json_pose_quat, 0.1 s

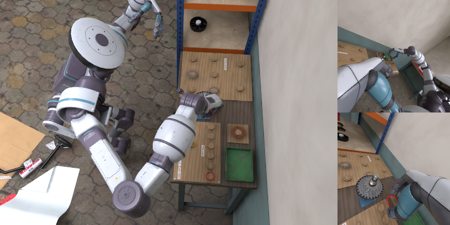R 660 -77 989, 0 0 -100, 77 63 0, 36, tips 21 28 153, 33 85 154, 9 85 154. L 296 269 1151, -40 -86 -32, -91 35 20, 119, tips 21 14 152, 30 -130 154, 6 -130 154. Base. Camera 604 -826 2341, -9 47 -88, 99 14 -2
{"right": {"position": [0.660, -0.077, 0.989], "rotation": [0.001, 0.428, 0.904, 0.001], "gripper": 0.036, "thumb": [0.021, 0.028, 0.153], "index": [0.033, 0.085, 0.154], "middle": [0.009, 0.085, 0.154]}, "left": {"position": [0.296, 0.269, 1.151], "rotation": [0.523, 0.505, -0.635, 0.262], "gripper": 0.119, "thumb": [0.021, 0.014, 0.152], "index": [0.030, -0.130, 0.154], "middle": [0.006, -0.130, 0.154]}, "base": [0.000, 0.000, 0.000]}

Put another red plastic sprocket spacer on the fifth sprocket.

{"right": {"position": [0.651, -0.031, 1.013], "rotation": [0.000, 0.388, 0.922, 0.001], "gripper": 0.022, "thumb": [0.021, 0.032, 0.152], "index": [0.033, 0.083, 0.154], "middle": [0.009, 0.084, 0.154]}, "left": {"thumb": [0.021, 0.013, 0.152]}}
